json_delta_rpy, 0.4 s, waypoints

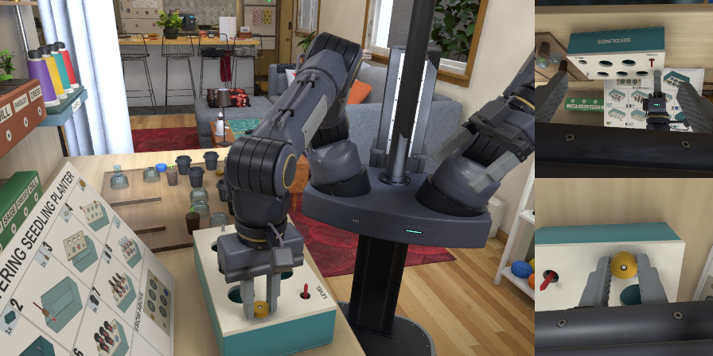R 633 -169 960, -1 0 -100, 66 -75 -1, 25. L 386 88 1123, 28 -62 -73, 91 40 0, 110. Base. Camera 1045 -21 1364, -86 -29 -41, -33 94 2

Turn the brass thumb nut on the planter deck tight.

{"right": {"position": {"x": 0.1, "y": 0.8, "z": -0.7}, "rotation": {"roll": 0.0, "pitch": 0.1, "yaw": -1.3}, "grip": 0.32}, "left": {"position": {"x": -0.2, "y": 0.0, "z": 0.1}}, "base": {"forward": 0.1, "left": 0.1, "turn_left": 0.0}}
